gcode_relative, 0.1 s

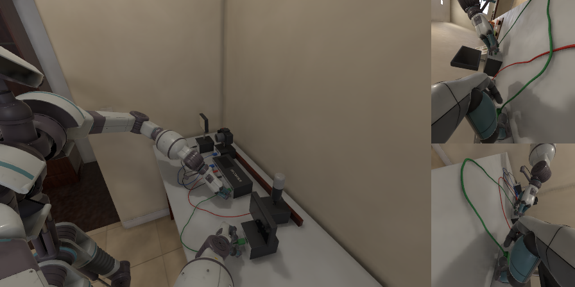R 612 -188 35, 65 -7 -76, 16 99 5, 14, tips 24 34 133, 26 82 135, 9 54 92. L 678 95 33, 64 3 -77, -12 99 -6, 14, tips 24 -34 133, 26 -82 135, 9 -55 92. Base. Camera 362 -608 805, 30 81 -51, 94 -35 -1

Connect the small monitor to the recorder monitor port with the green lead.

T1 G91 G1 X0.4 Y-0.8 Z-0.1 A0.0 B0.0 C0.0 S6.0
T1 M100 (thumb) 0.0 3.7 0.0
T1 M100 (index) 0.5 -3.2 0.0
T2 G91 G1 X0.2 Y-0.4 Z-0.1 A0.0 B0.0 C0.0 S6.0
T2 M100 (thumb) 0.0 -3.6 0.0
T2 M100 (index) 0.5 3.2 0.0
